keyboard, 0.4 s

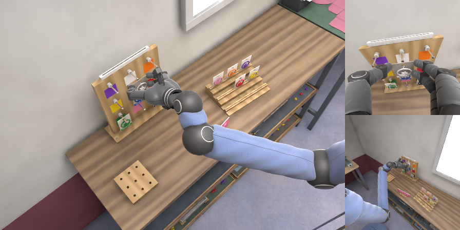R -141 770 636, -58 46 67, 80 17 57, 50, tips 0 -37 177, 15 37 178, -15 34 178. Base. Camera 1069, -4 83 55, 100 5 0

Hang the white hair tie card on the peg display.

> a13 w15 x15
